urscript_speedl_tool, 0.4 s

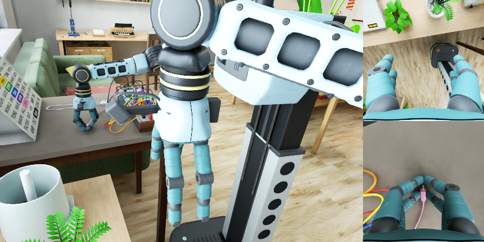R -358 507 878, 2 100 -8, -98 0 -19, 0, tips 18 -6 131, 19 7 130, -19 12 131, -19 -13 131. L 11 234 273, 0 100 0, -27 0 96, 112, tips 19 66 131, 19 -66 131, -19 -66 131, -19 66 131. Base. Camera 525, 4 46 89, 100 -8 0

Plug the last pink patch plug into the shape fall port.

speedl(in_tool([-0.059, -0.027, -0.005, 0.09, 0.00, -1.03]), a=5) # right
rq_move(255) # right
set_thumb([0.000, 0.000, 0.000]) # right
set_index([0.000, 0.000, 0.000]) # right
set_middle([0.000, 0.000, 0.000]) # right
set_ring([0.000, 0.000, 0.000]) # right
speedl(in_tool([0.000, 0.000, 0.000, 0.00, 0.00, 0.00]), a=5) # left
rq_move(0) # left
set_thumb([0.000, 0.000, 0.000]) # left
set_index([0.000, 0.000, 0.000]) # left
set_middle([0.000, 0.000, 0.000]) # left
set_ring([0.000, 0.000, 0.000]) # left
set_base([0.000, 0.000, 0.000])
